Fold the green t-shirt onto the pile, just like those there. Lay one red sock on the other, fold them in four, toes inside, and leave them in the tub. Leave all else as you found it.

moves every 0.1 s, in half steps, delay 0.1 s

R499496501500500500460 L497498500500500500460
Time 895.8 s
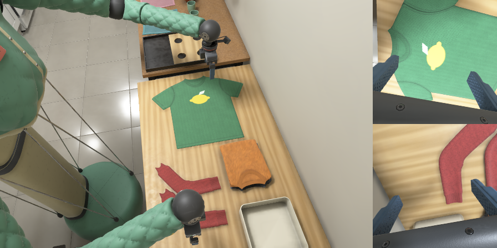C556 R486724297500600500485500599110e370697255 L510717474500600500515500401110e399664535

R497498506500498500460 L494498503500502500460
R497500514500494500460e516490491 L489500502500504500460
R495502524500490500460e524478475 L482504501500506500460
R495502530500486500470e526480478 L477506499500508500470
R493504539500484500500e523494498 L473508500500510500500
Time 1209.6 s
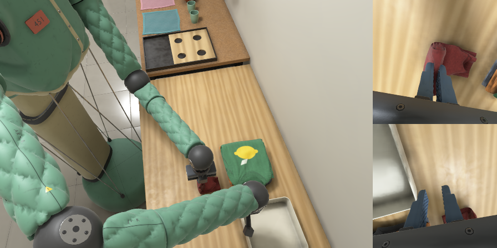C556 R524738306483599497403483483024e433615271 L496751346497600499599503516007e425706452

L515498505497500514500
L514500503497500514500
L514502503498500513500
L511502503498500510500
L507500505498500507500
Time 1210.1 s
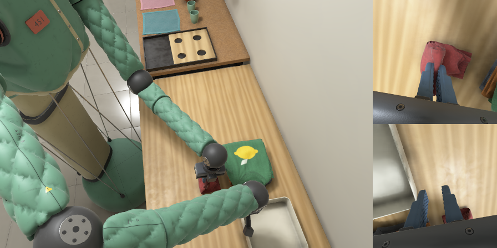C556 R524738306483599497403483483024e433615271 L500752347484599497597516516007e429703448

L504498504498500504500
hold
L500498503499500501500
hold
hold
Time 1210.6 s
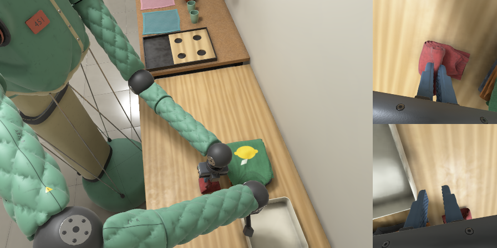C556 R524738306483599497403483483024e433615271 L502753347480598496597521516007e430702447

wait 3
L503496503501500501500
L506498503500500503500
L508500503498500504500
L508504503498500507500
L508504503498500507500
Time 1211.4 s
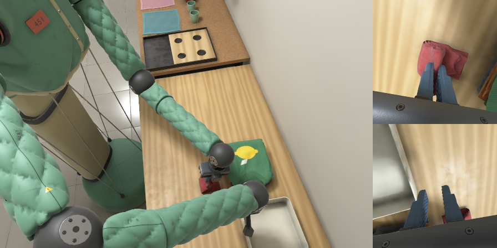C556 R524738306483599497403483483024e433615271 L503753348478598496596522516007e431701446

L508504503498500507500
L511504503500500506500
L511504503498500504500
L508506503498500504500
L506508503498500504500
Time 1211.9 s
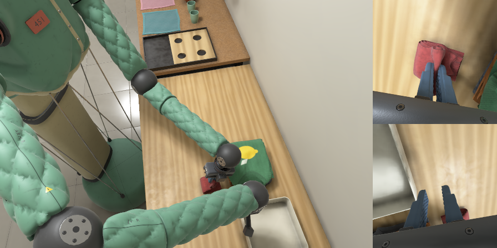C556 R524738306483599497403483483024e433615271 L506755348473596495595528516007e435699444

L504506502
L503504503500500503500
hold
hold
hold
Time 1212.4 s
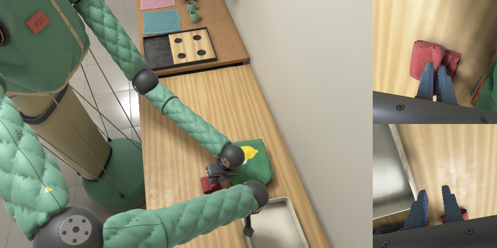C556 R524738306483599497403483483024e433615271 L508757348470595495594531516007e436698443

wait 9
L500496503500500497522
L503496503500500494500
L507496505502500490500
L510494505502500485500
L510492505502500482500e514494506
